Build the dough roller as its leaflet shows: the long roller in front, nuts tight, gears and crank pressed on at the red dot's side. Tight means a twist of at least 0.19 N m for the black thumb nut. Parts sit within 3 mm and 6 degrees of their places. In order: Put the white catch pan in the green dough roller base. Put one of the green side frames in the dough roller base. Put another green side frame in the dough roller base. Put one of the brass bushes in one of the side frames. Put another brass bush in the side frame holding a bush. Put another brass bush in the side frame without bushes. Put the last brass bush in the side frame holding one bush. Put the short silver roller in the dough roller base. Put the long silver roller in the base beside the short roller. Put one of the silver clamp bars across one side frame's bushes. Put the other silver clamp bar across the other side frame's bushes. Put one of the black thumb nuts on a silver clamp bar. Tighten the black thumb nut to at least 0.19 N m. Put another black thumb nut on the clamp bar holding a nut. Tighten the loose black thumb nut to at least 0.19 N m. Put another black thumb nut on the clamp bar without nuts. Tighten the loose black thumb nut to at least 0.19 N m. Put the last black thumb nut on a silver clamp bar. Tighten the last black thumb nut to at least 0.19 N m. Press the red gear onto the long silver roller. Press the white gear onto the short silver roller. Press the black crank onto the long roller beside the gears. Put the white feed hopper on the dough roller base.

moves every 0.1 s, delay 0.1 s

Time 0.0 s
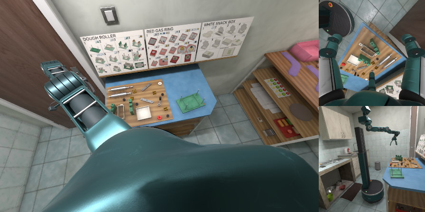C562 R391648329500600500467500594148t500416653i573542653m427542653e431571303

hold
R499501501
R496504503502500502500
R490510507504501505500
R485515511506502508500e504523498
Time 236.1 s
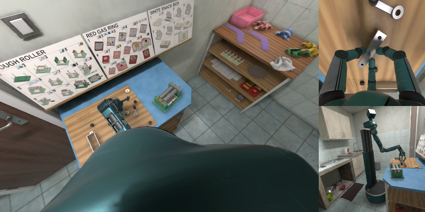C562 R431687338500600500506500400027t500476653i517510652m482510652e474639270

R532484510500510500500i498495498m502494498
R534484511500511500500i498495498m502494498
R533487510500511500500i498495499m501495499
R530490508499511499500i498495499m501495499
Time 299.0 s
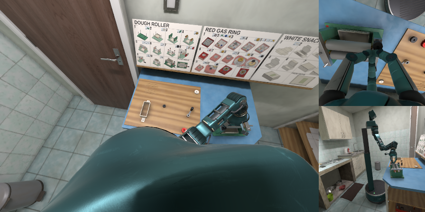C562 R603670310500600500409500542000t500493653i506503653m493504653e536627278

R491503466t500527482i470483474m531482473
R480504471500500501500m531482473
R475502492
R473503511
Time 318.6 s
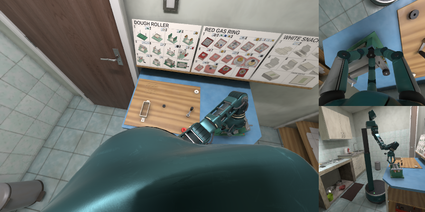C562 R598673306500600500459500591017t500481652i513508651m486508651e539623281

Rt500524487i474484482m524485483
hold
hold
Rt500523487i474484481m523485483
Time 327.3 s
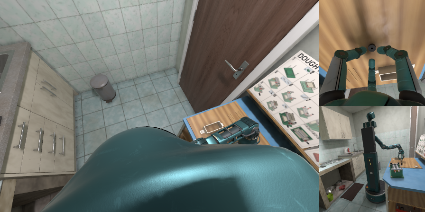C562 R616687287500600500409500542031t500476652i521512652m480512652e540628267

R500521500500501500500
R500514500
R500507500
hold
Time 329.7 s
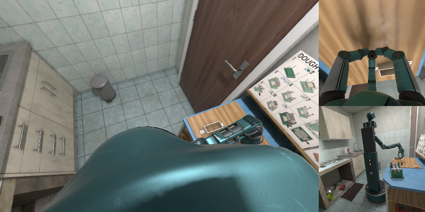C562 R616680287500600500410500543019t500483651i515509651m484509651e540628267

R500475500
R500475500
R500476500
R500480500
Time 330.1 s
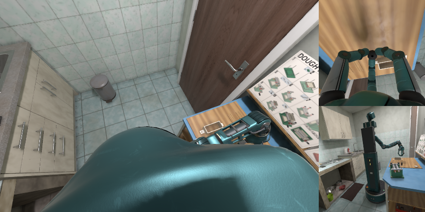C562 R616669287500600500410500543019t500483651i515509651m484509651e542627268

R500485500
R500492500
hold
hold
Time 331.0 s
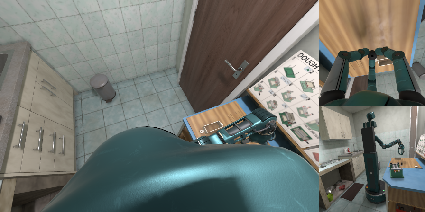C562 R617664286500600500410500543019t500483651i515509651m484509651e543626268

B465500501
B457500502
B449500502
B443500502
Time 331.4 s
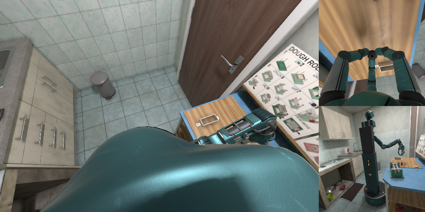C562 R616664287500600500410500543019t500483651i515509651m484509651e542626270

B437500502
B433500502
B429500502
B427500502
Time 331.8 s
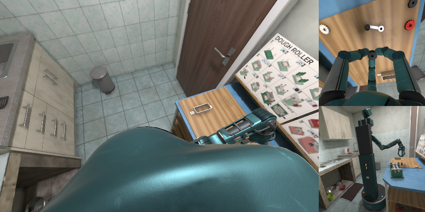C562 R616664287500600500410500543019t500483651i515509651m484509651e542626271

B426500502
B426500502
B428500502
B430500503
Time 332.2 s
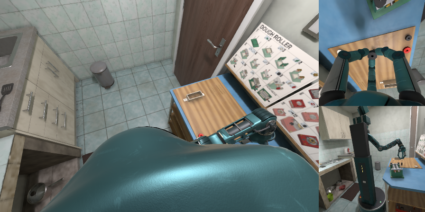C562 R616664287500600500410500543019t500483651i515509651m484509651e542626272

B433500503
B438500502
B444500502
B451500501
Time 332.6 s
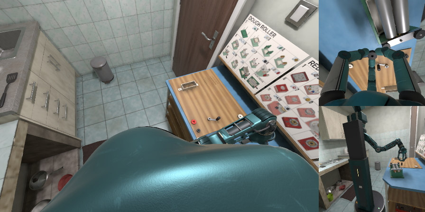C561 R616664287500600500410500543019t500483651i515509651m484509651e542626272

B458500501
B467500501
B476500501
B484500500
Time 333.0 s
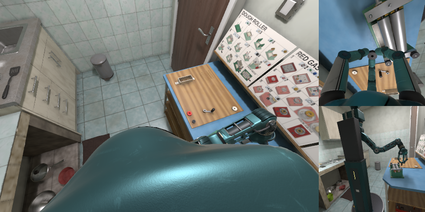C561 R616664287500600500410500543019t500483651i515509651m484509651e542626270

hold
hold
hold
hold
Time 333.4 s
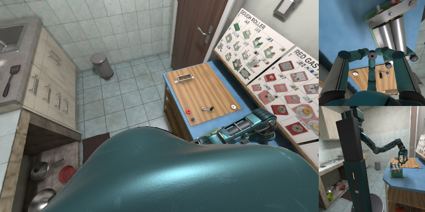C562 R616664287500600500410500543019t500483651i515509651m484509651e543626268

hold
hold
R501499493500497500500
R501497487500494500500
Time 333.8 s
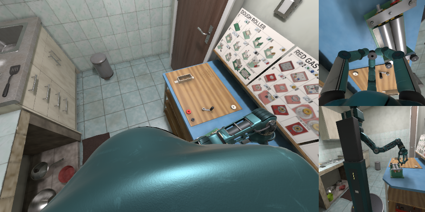C562 R616664287500600500410500543019t500483651i515509651m484509651e543626268

R501496481500491500500
R501495478500490500500
R501496475500489500500
R502497475500489500500
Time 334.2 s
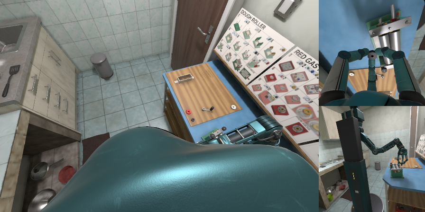C562 R617662279500600500405500531019t500483651i515509651m484509651e542628264

R501502476500489500500
R501507480500491500500
R501513488500494500500
R500514495
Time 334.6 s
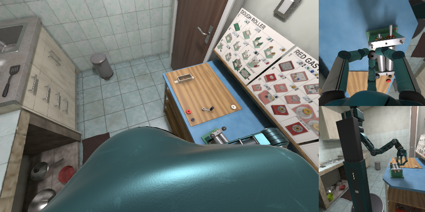C562 R618664270500600500401500517019t500483651i515509651m484509651e541630258

R500509499
hold
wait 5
R500501501
R500502501
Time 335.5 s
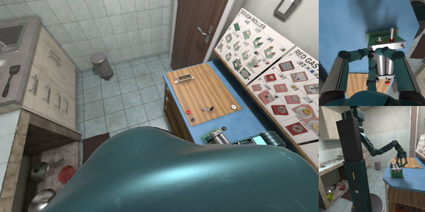C562 R618667269500600500401500516019t500483651i515509651m484509651e540631257

R500503501
R500503500
R500503500
R500504500
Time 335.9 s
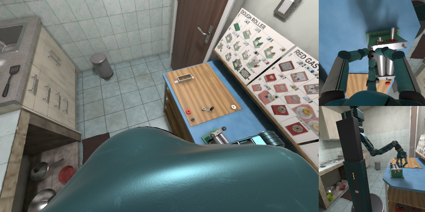C562 R618668269500600500401500516019t500483651i515509651m484509651e539631257

R500504500
R500503500
R500502500
hold
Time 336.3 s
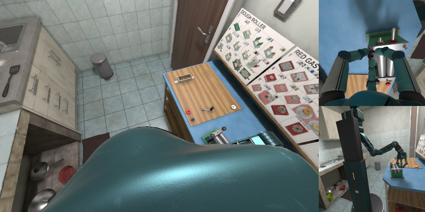C562 R618670269500600500401500516019t500483651i515509651m484509651e539631257

hold
hold
R499502500
R499505500
R500506500
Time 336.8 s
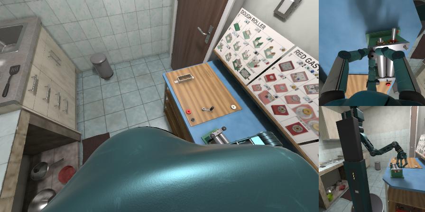C562 R618670269500600500401500516019t500483651i515509651m484509651e539631257

R500505500
hold
hold
R499501500500518501500t500513494i483490490m518490490
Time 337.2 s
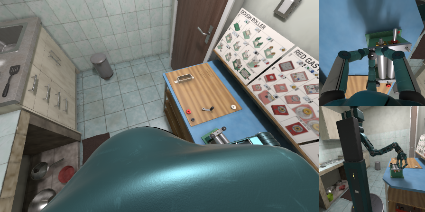C562 R618672270500600500401500516019t500483651i515509651m484509651e538632257

R499501500500537501500t500520489i474485482m526485482
R500501500500547500500i473484481m527484481
R500500500499546500500t500516492i479488487m521488487
R500500500499530500500t500505498i493496497m507496497
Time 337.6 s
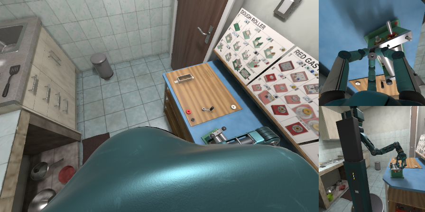C562 R618672269499600501416499554017t500484651i515509651m485509651e541629260

Rt500499500i501500500m499500500
R500500500500502500500t500498500i501501500m499501500
Rt500498500i501501500m498501500
Rt500498500i501501500m498501500
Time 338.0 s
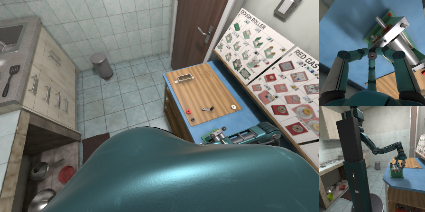C562 R618672269500600500433500575022t500481651i517510652m483510651e545626262

Rt500497500i502501500m498501500
hold
Rt500498500
Rt500498500i502501500m499501500
R500499500t500498501m498501501
R499493501t500498501i502501501
R498487502
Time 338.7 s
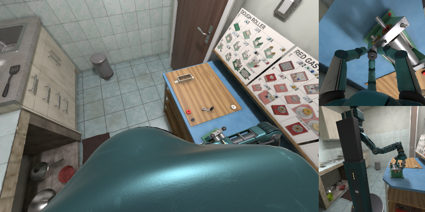C562 R618672269499600500433500574030t500476652i520512652m480512652e545626262

R499487504500500499500
R501491505t500503500i498499500m502499500
R502496507t500505500i496497500m504498500
R503498509t500505500
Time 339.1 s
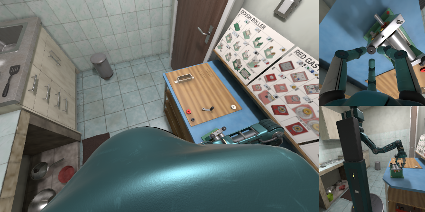C562 R618667271500600500433500574029t500477652i520512652m480512652e545626263

R503500510t500505500i496497500m504498500
R503500509t500505500i495497500m504498500
R502501507t500505500m504498500
R502501506t500505500i495497500m504498500
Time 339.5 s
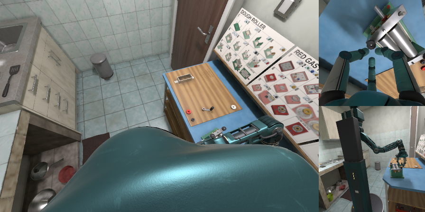C562 R619668275500600500433500574017t500484652i515509653m485509652e546624265

R501504504t500505500i495497500m504498500
R501507502t500505500i495497500m504498500
R500508500t500505500i495497500m504498500
R500507500t500505500i495497500m504497500
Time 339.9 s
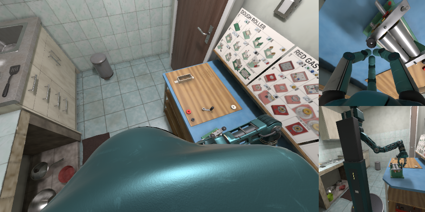C562 R619670276500600500433500574006t500490653i509505653m489506652e547624266

Rt500505500i495497500m504497500
Ri496498499m505497500
Rt500503499i496498498m502499499
Rt500506497i492495496m506497497
R499500499i493496496
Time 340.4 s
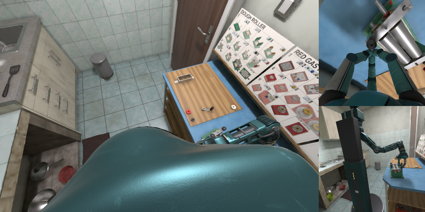C562 R620671276500600500433500574000t500493654i507504654m492505653e547624266

Rt500506497i492496496
hold
hold
R499499497
R500499492i493496496
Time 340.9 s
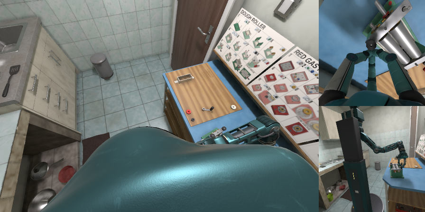C562 R619671276500600500433500574000t500493653i507504654m492504653e546624266

R509499488t500505497
R516500484t500508495i489494493m510494494
R509500476500500500500t500517490i479488484m520489486
R493501470t500525483i470483474m529483476
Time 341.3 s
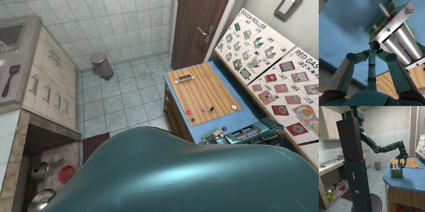C562 R623670273501600501433500574000t500493653i506503653m493504653e549623264

R478503472t500527483i470482474m530483475
R469504481m529483475
R473502502t500526483
R480502521
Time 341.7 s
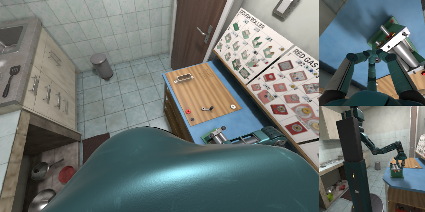C561 R617670264501600501433500574000t500494653i505503653m494503652e542628261

R491502532t500523485i472484477m525485479
R501503532500499501500t500517490i480488485m518490487
R514502519
R527501506t500524483i470483474m528484476
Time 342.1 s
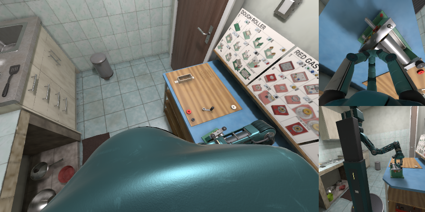C562 R612671272500600500433500574000t500494653i505503653m494503652e541629263

R532501492t500524483i469482473
R529501482t500525483m529483475
R511501476t500525483
R492501471
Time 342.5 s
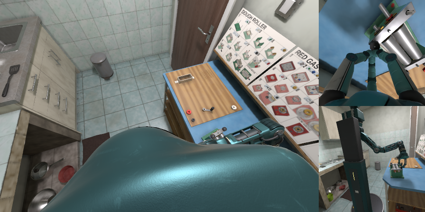C562 R622671272500600501432499574000t500494653i505503653m494503652e549622263

R476503474t500523485i473484477m525485479
R470504483t500516490i480489485m518490486
R475503503t500509494i488493492m510494493
R482503521t500503498i496498498m502499499
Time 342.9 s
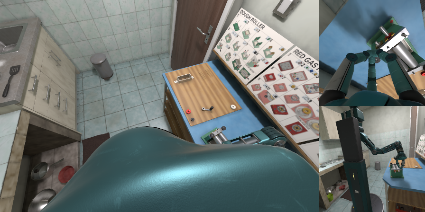C561 R617670264501600501433500574000t500494653i505503653m494503652e543628260

R491502532t500503498
R500503533m501500499
R514502520t500508495i490494493m507496495
R528500508t500516490i479488484m519489486
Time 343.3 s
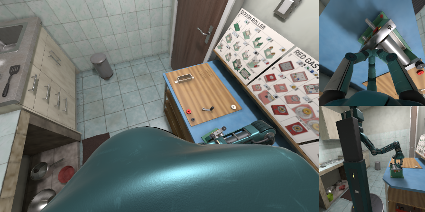C561 R612671272499600500433499574000t500493652i507504653m493504652e541629263

R533501493t500523484i469482473m528484476
R530501483t500522486m529484477
R511501476t500523485
R492501471t500524485
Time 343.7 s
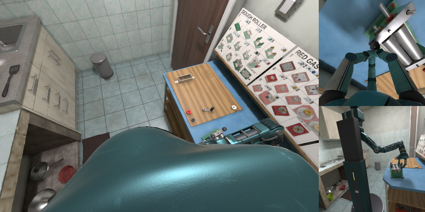C562 R622671272500600501432499574000t500495651i506503652m494503651e549622263

R476503474t500522486i473485478m525486480
R470504484t500515491i481489486m518490488
R475502503t500508495i488493492m509495494
R482503521t500502499i496498498m501499500
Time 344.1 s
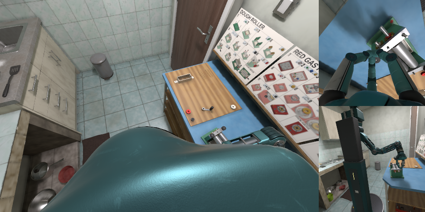C561 R617671264501600501433500574000t500494652i506503653m494503651e543628260

R491503531m501499499
R500503533t500503498i496498497
R513502521t500507496i490494494m507496496
R526500511t500515491i479488485m519489487
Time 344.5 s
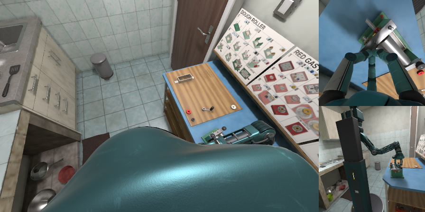C561 R612671272499600500433500574000t500494652i507504653m492504652e541629263

R523499503t500523485i469482473m528484476
R514498502m528484476
Rt500523485m528484477
hold
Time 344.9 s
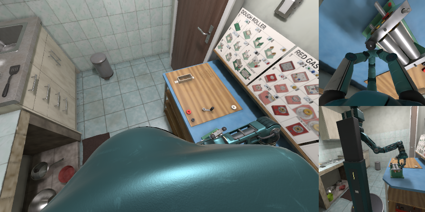C562 R619671275499600500433499574000t500495651i506503652m494504651e546624265

Ri470483474
Rt500518489i476486482m521488484
R501500501t500511493i484491489m513492491
Rt500504497i493496495m505497497
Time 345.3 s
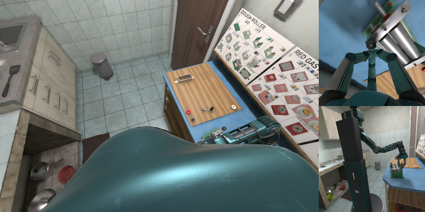C562 R619671276500600500433500574000t500495651i506503652m494503651e547624265

Rt500501499i496498498m501499499
Ri496498498
Rm502499499
hold
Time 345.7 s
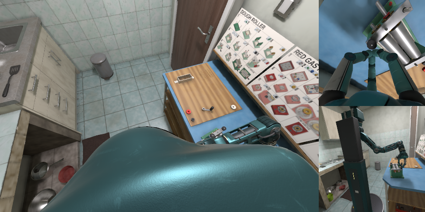C562 R619671276500600501433499574000t500493651i507504653m492504652e546624266

R500501499500501500500
R499502495
R504502491499501500500
R514501487
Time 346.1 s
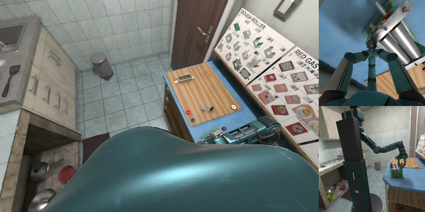C562 R619671275500600501433500574000t500493651i507504653m492504652e546624265

R514501480t500510495i486492491m512493493
R501501472t500519489i476486481m522487483
R484503472t500525484i471483475m528484476
R473504476m528484477
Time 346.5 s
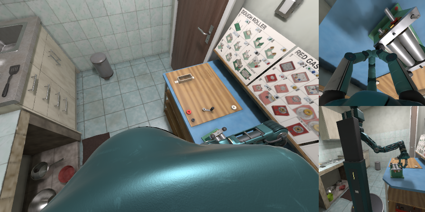C562 R623670269501600500434501575000t500493651i505503652m493504651e549623262

R470502492
R476502512t500524485
R484501521t500522487i473485478m524486481
R490501514t500515491i481489486m517490488
